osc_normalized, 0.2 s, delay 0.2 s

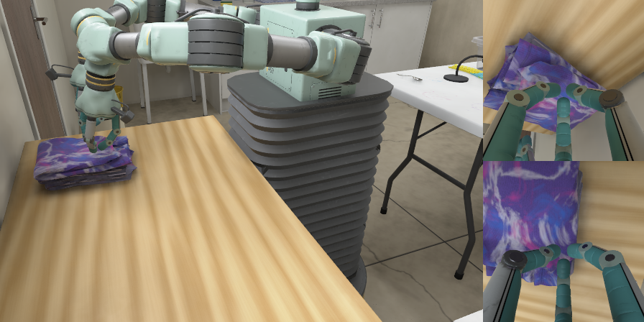R 625 -79 109, 21 14 -97, -44 -87 -22, 11, tips 0 -13 146, 12 7 146, -12 7 146. L 615 76 108, 23 -11 -97, 39 92 -1, 10, tips 0 12 146, 11 -6 146, -12 -7 146. Base. Camera 582 949 509, -31 -82 -49, -93 36 0

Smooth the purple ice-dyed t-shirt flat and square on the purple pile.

[-0.018, 0.010, -0.015, -0.010, 0.051, 0.154, 1.00, 0.000, -0.028, 0.016, 0.030, 0.017, 0.021, -0.035, 0.023, 0.021, -0.034, -0.016, -0.010, 0.002, 0.046, -0.125, 0.85, 0.000, 0.000, 0.000, 0.000, 0.000, 0.000, 0.000, 0.000, 0.000, 0.000, 0.000, 0.000]
